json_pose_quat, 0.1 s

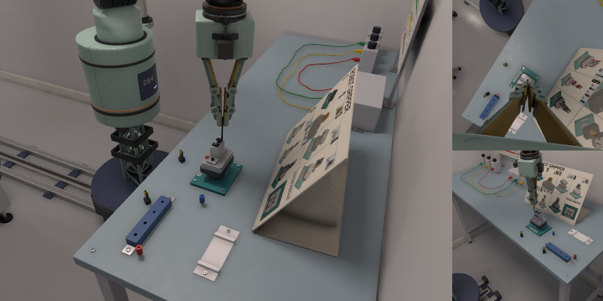R 635 -381 179, 0 -1 -100, 89 46 0, 3. Camera 928 -1038 629, -31 73 -61, 91 41 2
{"arm": {"position": [0.635, -0.381, 0.179], "rotation": [0.005, 0.520, 0.854, -0.004], "gripper": 0.003}}

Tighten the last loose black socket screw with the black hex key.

{"arm": {"position": [0.635, -0.381, 0.178], "rotation": [0.004, 0.660, 0.751, -0.004], "gripper": 0.000}}
